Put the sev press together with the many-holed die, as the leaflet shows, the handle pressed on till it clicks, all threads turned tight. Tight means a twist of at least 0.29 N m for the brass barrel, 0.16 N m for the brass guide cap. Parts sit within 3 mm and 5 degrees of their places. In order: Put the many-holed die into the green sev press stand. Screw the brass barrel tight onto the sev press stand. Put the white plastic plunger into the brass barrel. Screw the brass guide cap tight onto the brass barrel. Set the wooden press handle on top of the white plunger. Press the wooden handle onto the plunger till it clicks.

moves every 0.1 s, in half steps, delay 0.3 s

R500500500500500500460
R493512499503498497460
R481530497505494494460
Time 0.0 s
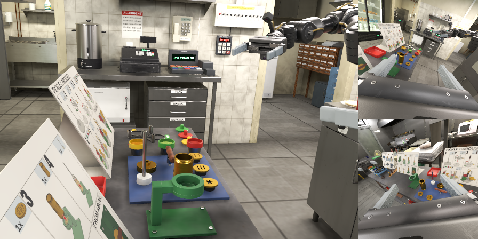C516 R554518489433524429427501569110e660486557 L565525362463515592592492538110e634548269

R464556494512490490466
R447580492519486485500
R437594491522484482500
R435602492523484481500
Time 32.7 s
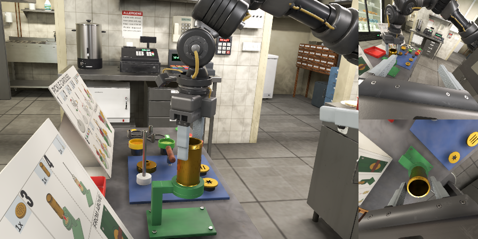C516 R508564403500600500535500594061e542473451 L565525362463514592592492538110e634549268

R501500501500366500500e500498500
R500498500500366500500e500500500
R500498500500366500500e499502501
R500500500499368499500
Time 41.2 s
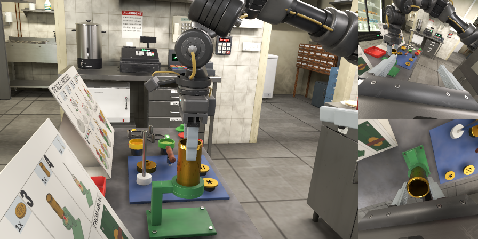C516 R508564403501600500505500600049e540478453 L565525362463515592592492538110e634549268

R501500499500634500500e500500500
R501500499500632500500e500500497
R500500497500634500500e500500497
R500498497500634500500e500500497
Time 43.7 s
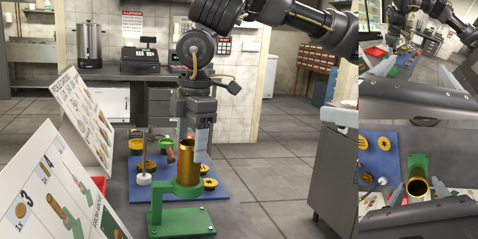C516 R508564403500600500542500409068e539480454 L565525361463514592592492538110e634549268

R471436528498440517500e516444536
R461458543501412525500e514452553
R454480550504398531500e511462562
R454494553511392532500e508474565
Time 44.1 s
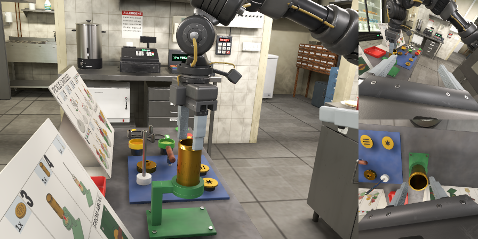C516 R507557404498600499547500412049e542472454 L565525361463514592592492538110e634549268

R458498554517392535500e505488572
R464500554523392537500e503496573
R467502557527394538500e502506578
R470502559533396538500e500514576
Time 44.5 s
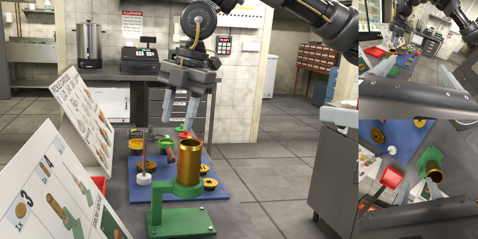C516 R499551412481598495589515457044e544465466 L565525362463515592592492538110e634549268

R474506561540398539500e497534584
R480508560546402539500e500530576
R484510562551404542500e505532578
R489512563557408541500e509528573
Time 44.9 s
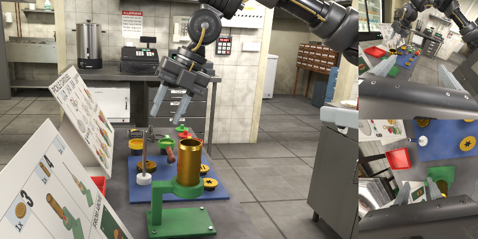C516 R492551423461592491588539528044e544465480 L565525361463514592592492538110e634549268

R494518565561412543500e509544579
R493526564564418540500e509550573
R493536558561426537500e509564573
R485544540546448526500e502562548
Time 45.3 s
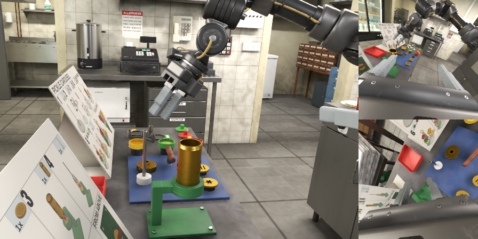C516 R489553435444582490539538584044e545471495 L565525362463514592592492538110e634549268

R481548521526472516500
R485534505510490507500
hold
hold
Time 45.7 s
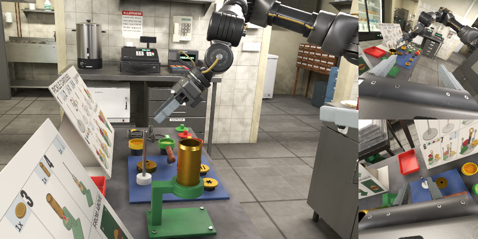C516 R487560446430571489489505599044e546482508 L565525362463515592592492538110e634549268

hold
hold
hold
R489516498
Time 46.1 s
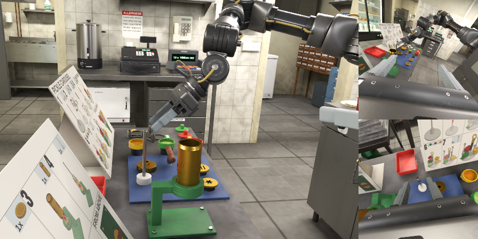C516 R485564446429569489484499599044e545486509 L565525361463514592592492538110e634549268

R477530495
R467544494
R466544493
R471536496
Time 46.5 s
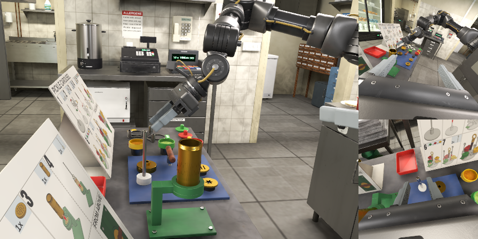C516 R485565446429569489484500599044e545487509 L565525362463515592592492538110e634549268

R480524495
R490510499
hold
hold
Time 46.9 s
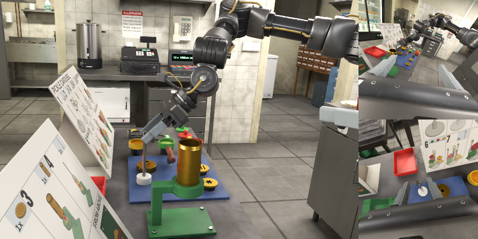C516 R478573445429569489484500599044e543492506 L565525362463515592592492538110e634549268

R501500501500500500460
R500500500500500500460
R500500500500500500460
R500500500500500500460
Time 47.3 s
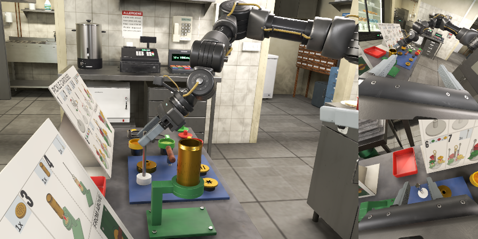C516 R477574445429569489484500599044e543494506 L565525362463515592592492538110e634549268

hold
hold
hold
hold
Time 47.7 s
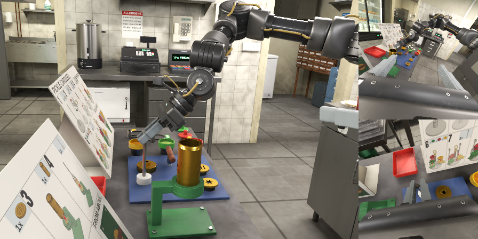C516 R477574445429569489484500599009e543494506 L565525362463515592592492538110e634549268

R500480500
R500454500
R500420497e512450505
R504398496e514436502
R505386491500500500500e517430499
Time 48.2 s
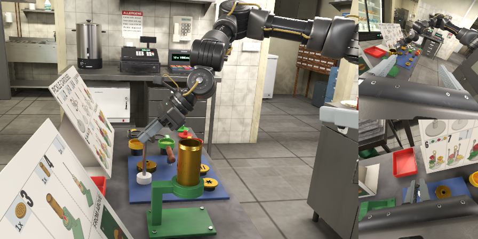C516 R477572445429569489484500599009e543493506 L565525362463515592592492538110e634549268

R509384487500498500500e518432498
R516388474500494500500e518434492
R525398461500492500500e516438485
R537414439500486500500e512444473
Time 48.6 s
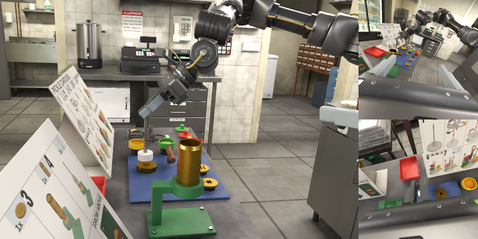C516 R478553444429570488484500599009e545483507 L565525362463514592592492538110e634549268

R548430421500484500500e507450463
R556440410500480500500e504452457
R558448407500480500500e504456452
R558454407500478500500e502462450
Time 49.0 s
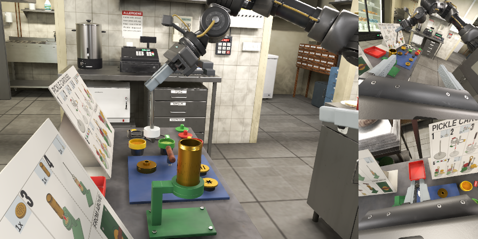C516 R483535436430570483477500597009e548471504 L565525362463515592592492538110e634549268

R561460407500478500500e503464446
R561464404500478500500e503464443
R558474410500480500500e503470443
R544496432500484500500
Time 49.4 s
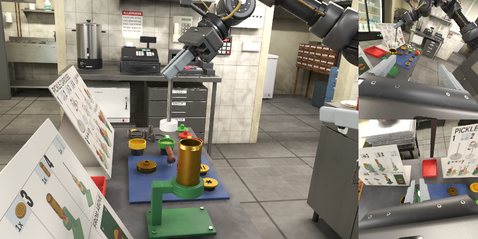C516 R494525418433570474464500593009e549462495 L565525362463514592592492538110e634549268

R527520459500490500500
R511524485
hold
hold
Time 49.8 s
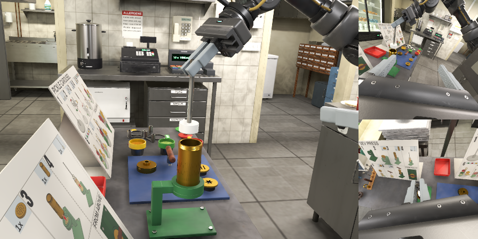C516 R505522402436570467453500588009e550457485 L565525361463514592592492538110e634549268

hold
hold
hold
R500508500
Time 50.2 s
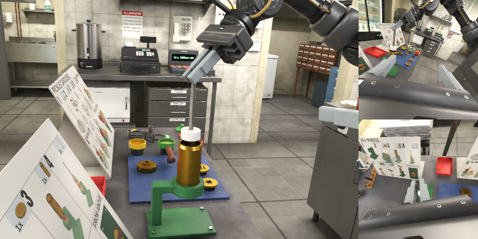C516 R505525402437570466452500588009e548458483 L565525362463515592592492538110e634549268

R499516501
R501522501
R500524500
R501540499
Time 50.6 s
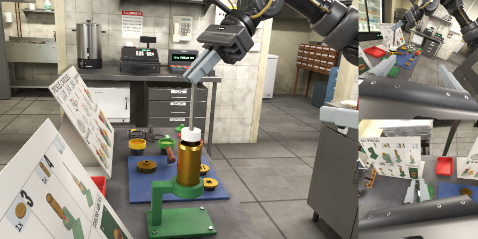C516 R505525401437570466452500588009e548458483 L565525362463515592592492538110e634549268

R500560500
R501576501e477544490
R499582501e477546490
R501576501
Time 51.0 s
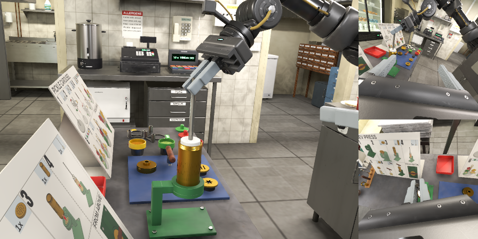C516 R505532401437570466452500588009e546461483 L565525362463514592592492538110e634549268

R503566500
R503546500
R501530501
R501514501
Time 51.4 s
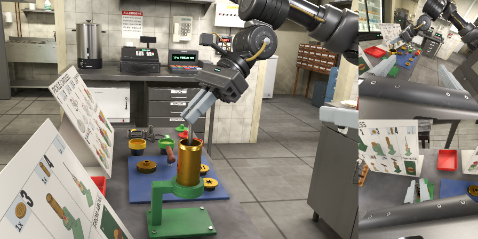C516 R505547402437570466453500588009e542470481 L565525362463515592592492538110e634549268

hold
hold
R500500500500500500527
hold
